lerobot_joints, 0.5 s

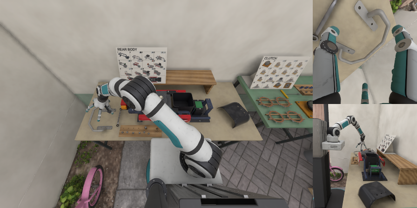R joints -54 54 75 34 33 -53, 438 645 171, -2 48 -88, 16 87 47, 158, tips 0 -98 142, 96 -31 141, 53 73 147, -53 73 147, -96 -31 141. Torso joints 713. Base. Head 0 57. Camera 12 191 906, 54 0 -84, 0 -100 0
{"j1.pos": -53.7, "j2.pos": 53.9, "j3.pos": 75.0, "j4.pos": 34.1, "j5.pos": 32.7, "j6.pos": -53.2, "grip.pos": 100, "thumb_x.pos": 0.0, "thumb_y.pos": -97.9, "thumb_z.pos": 142.5, "index_x.pos": 95.7, "index_y.pos": -30.6, "index_z.pos": 140.8, "middle_x.pos": 52.6, "middle_y.pos": 72.6, "middle_z.pos": 146.6, "ring_x.pos": -52.8, "ring_y.pos": 73.1, "ring_z.pos": 146.8, "little_x.pos": -96.4, "little_y.pos": -30.9, "little_z.pos": 140.6, "t1.pos": 713.2, "forward.pos": 0.0, "left.pos": 0.0, "turn_left.pos": 0.0, "pan.pos": 0.1, "tilt.pos": 57.0}

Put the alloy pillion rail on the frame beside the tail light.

{"j1.pos": -58.1, "j2.pos": 69.6, "j3.pos": 54.6, "j4.pos": 34.7, "j5.pos": 32.2, "j6.pos": -59.5, "grip.pos": 100, "thumb_x.pos": 0.0, "thumb_y.pos": -97.9, "thumb_z.pos": 142.5, "index_x.pos": 95.5, "index_y.pos": -30.6, "index_z.pos": 140.9, "middle_x.pos": 52.7, "middle_y.pos": 72.6, "middle_z.pos": 146.5, "ring_x.pos": -52.8, "ring_y.pos": 73.2, "ring_z.pos": 146.8, "little_x.pos": -96.8, "little_y.pos": -31.2, "little_z.pos": 140.4, "t1.pos": 713.4, "forward.pos": -0.1, "left.pos": 0.0, "turn_left.pos": 0.0, "pan.pos": 0.0, "tilt.pos": 57.1}
